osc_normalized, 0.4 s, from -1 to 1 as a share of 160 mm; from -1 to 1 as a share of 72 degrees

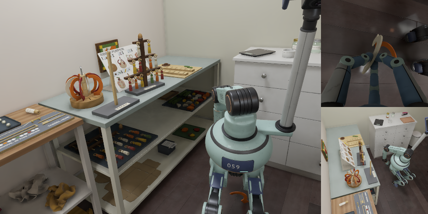R -342 28 207, 28 50 -82, 80 -59 -8, 1, tips 0 -11 146, 5 3 146, -7 3 146. Base. Camera 1022 -37 1283, -87 -29 -40, -29 96 -7

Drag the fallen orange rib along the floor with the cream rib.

[-0.021, 0.011, -0.003, 0.007, 0.003, 0.008, 0.90, 0.000, 0.000, 0.000, 0.000, 0.000, 0.000, 0.000, 0.000, 0.000, 0.000, 0.000, 0.000]
